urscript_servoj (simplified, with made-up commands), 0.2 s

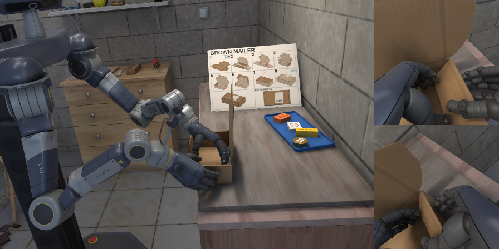R joints 62 25 -61 108 32 -68 83, 544 -187 893, 42 76 -49, 68 -62 -39, 58, tips 18 11 124, 21 86 125, 4 83 125, -12 100 122, -27 85 109. L joints -8 46 -42 77 17 -67 63, 557 -145 878, -1 -50 -87, -100 1 0, 63, tips 14 -8 124, 21 -86 126, 5 -87 125, -13 -86 122, -28 -88 109. Torso joints 526. Base. Camera 570 -968 1390, -8 91 -41, 99 5 -9
right: servoj([1.0901, 0.4380, -1.0689, 1.8865, 0.5627, -1.1835, 1.4479])
right: rq_move(101)
right: set_thumb([0.018, 0.011, 0.124])
right: set_index([0.021, 0.086, 0.125])
right: set_middle([0.004, 0.083, 0.125])
right: set_ring([-0.012, 0.100, 0.122])
right: set_little([-0.027, 0.085, 0.109])
left: servoj([-0.1371, 0.7990, -0.7387, 1.3459, 0.2912, -1.1732, 1.0945])
left: rq_move(87)
left: set_thumb([0.014, -0.008, 0.124])
left: set_index([0.021, -0.086, 0.126])
left: set_middle([0.005, -0.087, 0.125])
left: set_ring([-0.013, -0.086, 0.122])
left: set_little([-0.028, -0.088, 0.109])
set_torso([0.526])
set_base([0.000, 0.000, 0.0000])

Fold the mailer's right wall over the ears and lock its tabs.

right: servoj([1.0837, 0.5972, -0.9727, 1.6881, 1.0324, -1.2486, 1.1708])
right: rq_move(88)
right: set_thumb([0.015, 0.009, 0.124])
right: set_index([0.021, 0.088, 0.125])
right: set_middle([0.004, 0.085, 0.125])
right: set_ring([-0.012, 0.096, 0.122])
right: set_little([-0.027, 0.088, 0.109])
left: servoj([-0.1384, 0.7993, -0.7393, 1.3433, 0.2919, -1.1728, 1.0948])
left: set_thumb([0.017, -0.008, 0.124])
left: set_middle([0.004, -0.087, 0.124])
left: set_ring([-0.012, -0.086, 0.122])
left: set_little([-0.028, -0.087, 0.109])
set_base([0.000, 0.000, -0.0001])
